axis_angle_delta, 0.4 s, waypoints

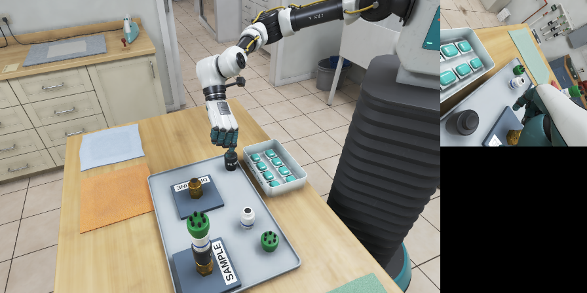R 433 -463 130, 25 -14 -96, 47 88 -1, 40, tips 15 9 124, 15 85 126, 6 43 74, -10 40 66, -21 39 60. Base. Camera 970 -123 656, -65 -42 -64, -51 86 -5

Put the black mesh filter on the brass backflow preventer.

position: -4.7 0.7 -1.6; rotation: 0.01 -0.09 1.00 11.3; thumb: 0.0 0.0 0.0; index: 0.0 0.0 0.0; middle: 0.0 0.0 0.0; ring: 0.0 0.0 0.0; little: 0.0 0.0 0.0
